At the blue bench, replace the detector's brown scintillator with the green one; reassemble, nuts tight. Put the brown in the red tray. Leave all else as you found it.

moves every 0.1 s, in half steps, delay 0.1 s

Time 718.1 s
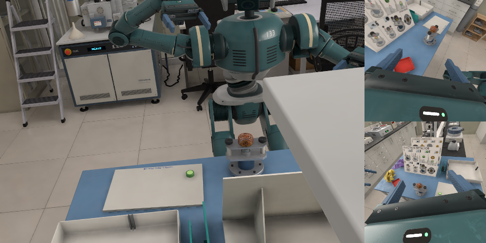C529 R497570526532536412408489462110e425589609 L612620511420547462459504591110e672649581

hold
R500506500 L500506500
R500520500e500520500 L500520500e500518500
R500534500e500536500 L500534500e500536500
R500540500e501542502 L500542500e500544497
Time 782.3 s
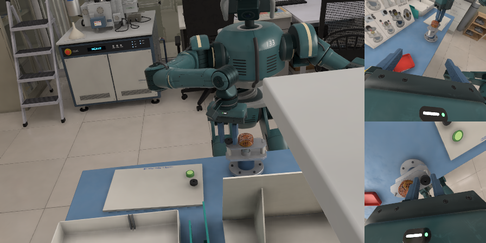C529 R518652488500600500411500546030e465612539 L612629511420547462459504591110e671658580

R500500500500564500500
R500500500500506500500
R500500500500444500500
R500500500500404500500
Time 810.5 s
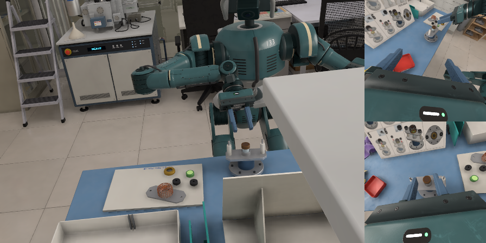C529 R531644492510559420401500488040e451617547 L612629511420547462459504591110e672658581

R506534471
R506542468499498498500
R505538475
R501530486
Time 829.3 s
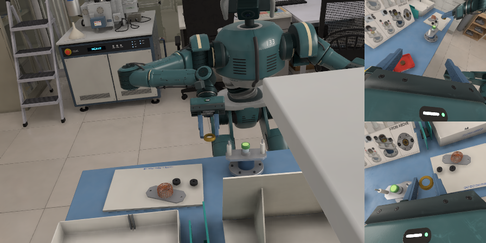C529 R507646490498559419400500502037e437618560 L612629511420547462459504591110e672658581

R601498510500482500500
R580504510499484498500
R555506505499490498500
R527504503
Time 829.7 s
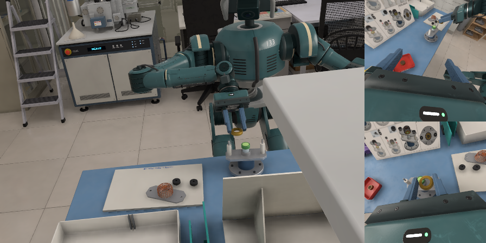C529 R528645492508559420401499490037e449617548 L612629511420547462459504591110e672658581

R508502501500498500500
hold
hold
hold
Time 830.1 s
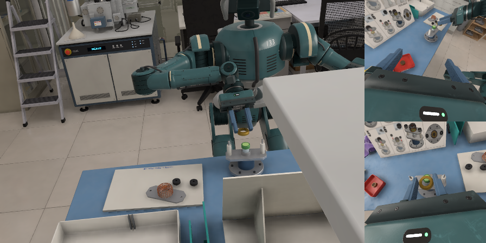C529 R531645492510559420401500488037e451618547 L612629511420547462459504591110e672658581

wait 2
R503510479
R506520461
R504528465e510506494
R501526480
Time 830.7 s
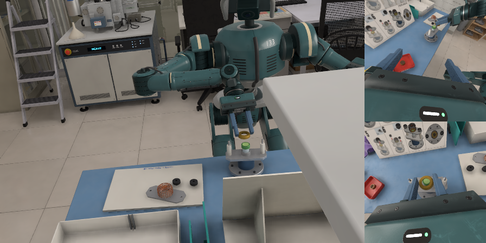C529 R532647488510559420401500488037e452619546 L612629511420547462459504591110e672658581

R501514492
hold
hold
hold
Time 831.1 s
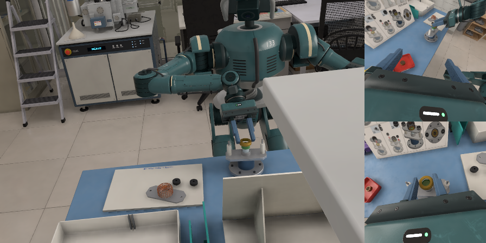C529 R532651485510559420401500488037e453620545 L612629511420547462459504591110e672658580

R501502502
R501504502
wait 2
R500502500
R500508500
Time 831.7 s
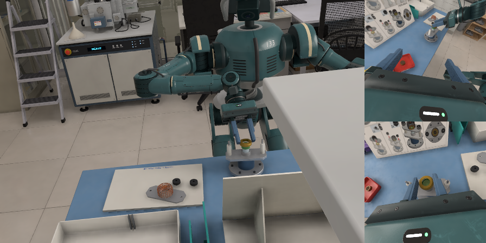C529 R532651485510559420401500488037e453620545 L612629511420547462459504591110e672658580

R500512500
R500512500
R500508500
hold
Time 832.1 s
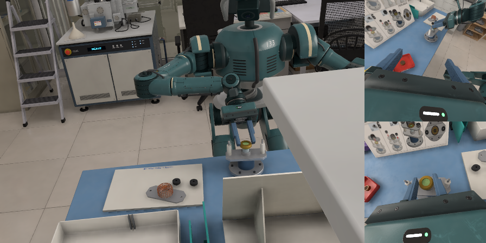C529 R532653485510559420401500488037e453621545 L612629511420547462459504591110e672658580

hold
R500504500500500500514
R500504500500500500512
hold
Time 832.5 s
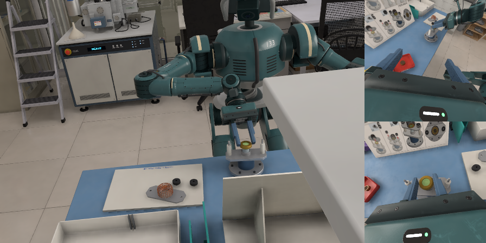C529 R532654485510558419401500488041e453622545 L612629511420547462459504591110e672658580

hold
R499494498
R493470498
R483446496500504500500
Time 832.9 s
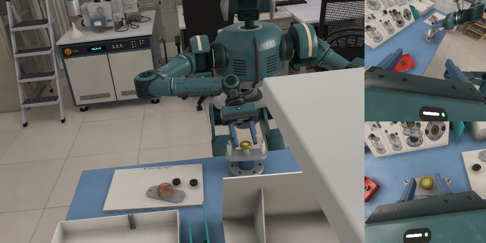C529 R532654485510558419401500488049e453622545 L612629511420547462459504591110e672658580

R451454484500508500500
R418480473500512500511
R400496468498514501500e449500545
R399502469497516500500e454496545
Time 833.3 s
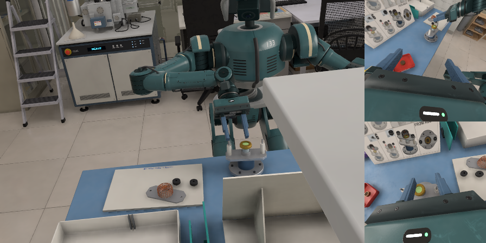C529 R522646482506558419400500493052e448619550 L612629511420547462459504591110e672658580

R400512468497516500500
R401524469497514500500
R404536469498514501500
R408542471497514500500
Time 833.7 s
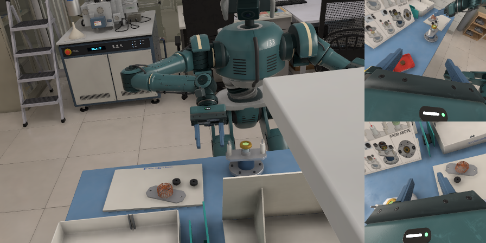C529 R501648476497557418400500503060e438620559 L612629511420547462459504591110e672658581

R410544473497514500500
R410544473497514500500
R414542474497514500500
R422540475497512500500e489502518
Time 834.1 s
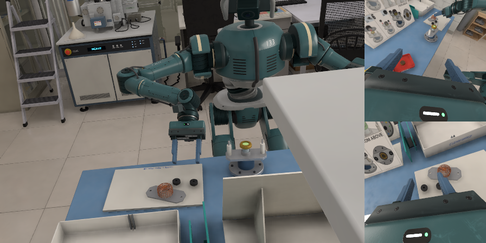C529 R482657470489556418401500514060e433624566 L612629511420547462459504591110e672658581

R440530480497508500500e494498511
R460518487498506501500e497502505
R479510494e497504505
R493502498e500502500
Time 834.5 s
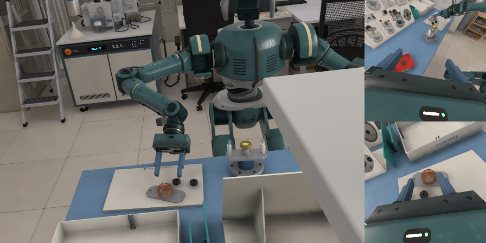C529 R469664466483554418402500520060e431625569 L612629511420547462459504591110e672658581

hold
hold
hold
hold
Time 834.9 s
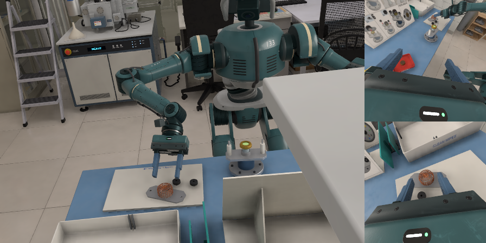C529 R468664465482554418402500521060e431625569 L612629511420547462459504591110e672658580

hold
R496506480499500498500
R493516461499502498500
R493530461
R496536474
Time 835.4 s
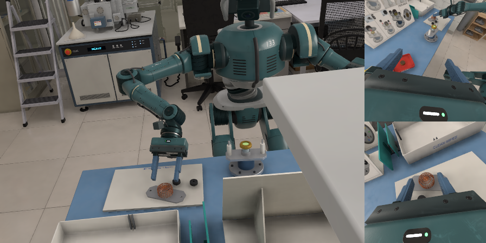C529 R467665462482554418402500521060e433626567 L612629511420547462459504591110e672658580

R497532487
R499524496
R500512500
R500504500
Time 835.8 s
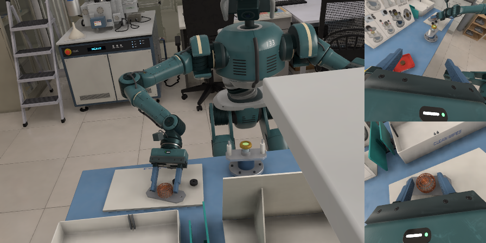C529 R466672458482554418402500522060e435628564 L612629511420547462459504591110e672658580

hold
R500500500500500500481
hold
hold
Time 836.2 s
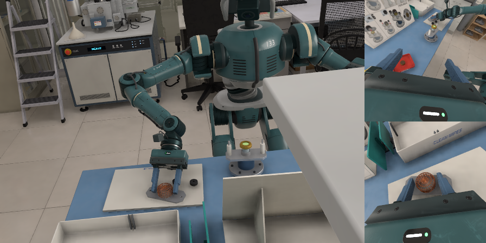C529 R466672458482554418402500521053e435628564 L612629511420547462459504591110e672658580

hold
hold
hold
R515472508500498500500
R531444521500494500500
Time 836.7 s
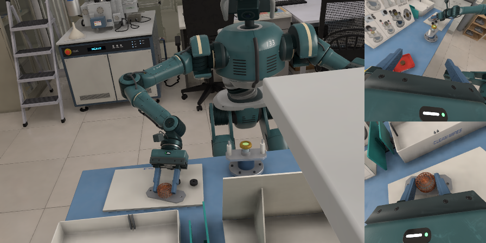C529 R467672458482554418402500521046e435628564 L612629511420547462459504591110e672658580

R556426536500490500500
R573432547500490500500
R582434551500488500500e502474496
R583436552500486500500
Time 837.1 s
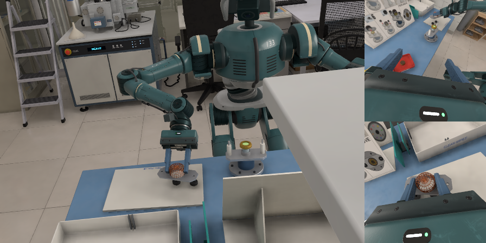C529 R479658466487554417401500515046e433625566 L612629511420547462459504591110e672658580

R583434552500486500500
R584438554502488499500
R590454557500488500500
R595474560500486500500
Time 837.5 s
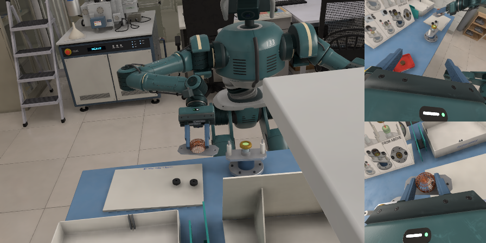C529 R496645477495555416400501506046e435620564 L612629511420547462459504591110e672658581

R596488562500484500500e526490466
R598494563500484500500e534490460
R595498560500486500500e540492455
R590502557500486500500e547494454
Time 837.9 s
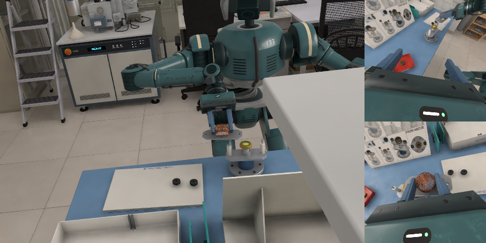C529 R517643490505554416400500495046e440618557 L612629511420547462459504591110e672658581

R569502546500488500500e538496464
R546502531500492500500e527494476
R523502514e515496487
hold
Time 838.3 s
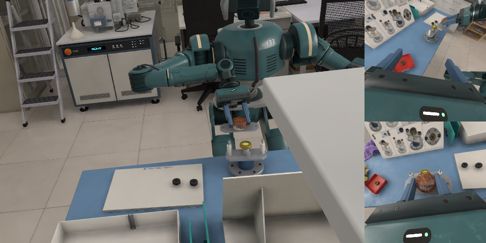C529 R530643499510554417401500488046e448617549 L612629511420547462459504591110e672658581

hold
hold
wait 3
R504500478
R507500454
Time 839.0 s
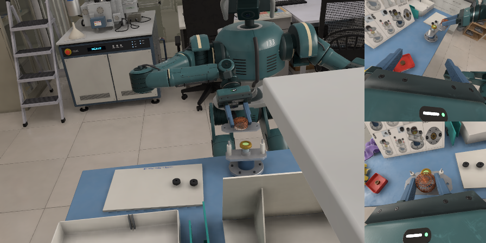C529 R530643499510554417401500488046e449617548 L612629511420547462459504591110e672658581

R508502442
R508502445499498498500
R506506458
R505510475
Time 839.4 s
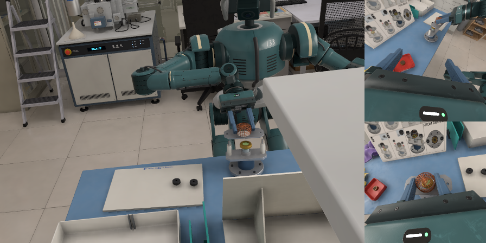C529 R532644488511554417401500487046e451618546 L612629511420547462459504591110e672658581

R502510490
hold
hold
hold
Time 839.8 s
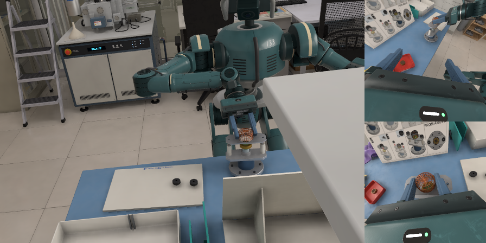C529 R532646485511554417401501487046e452620546 L612629511420547462459504591110e672658581

hold
R497498500
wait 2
R500502500
R500508500
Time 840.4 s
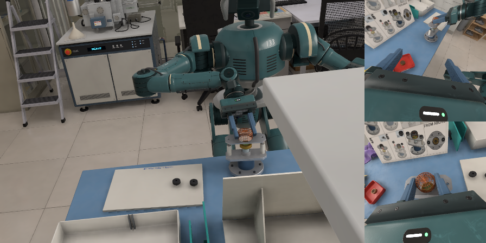C529 R532646485511554417401501487046e452620546 L612629511420547462459504591110e672658581

R500512500
R501510502
R500514500
R500510500
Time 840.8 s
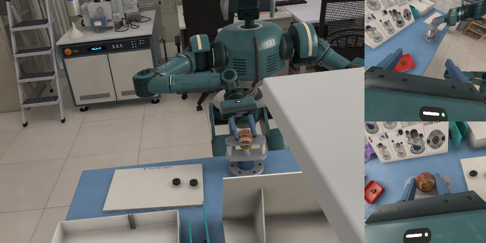C529 R532648485511554417401501487046e452621546 L612629511420547462459504591110e672658581

R500510500
R500510500
R500508500
Re502494499
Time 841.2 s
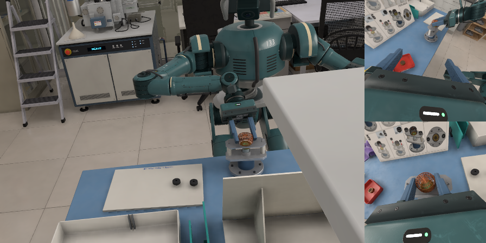C529 R532650485511554417401501487046e452622546 L612629511420547462459504591110e672658581

hold
hold
hold
R500502500500500500514
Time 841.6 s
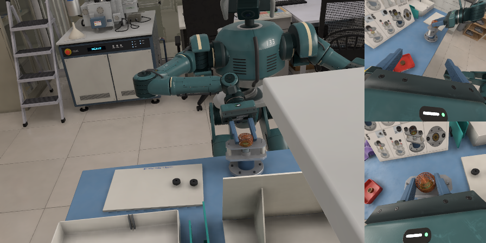C529 R532650485511554417401500487046e452621546 L612629511420547462459504591110e672658581

R500502500500500500512
hold
hold
R497482500501500502500
